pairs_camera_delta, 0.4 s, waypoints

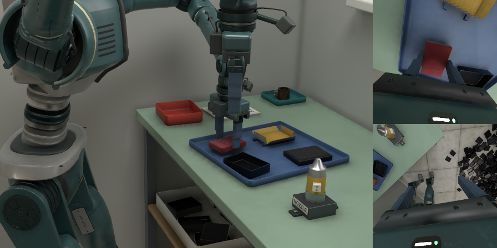R 85 -51 1104, -1 94 35, -7 35 -93, 110. L 111 43 1670, -1 94 35, 61 29 -74, 57. Base. Camera 1514, 1 -94 -35

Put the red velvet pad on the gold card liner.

R: position x=+0 y=+0 z=+0 | L: position x=+40 y=-31 z=+12 rotation rx=+0.2 ry=+2.1 rz=+0.7 grip=-2 | base forward=+0 left=+0 turn_left=+0.0
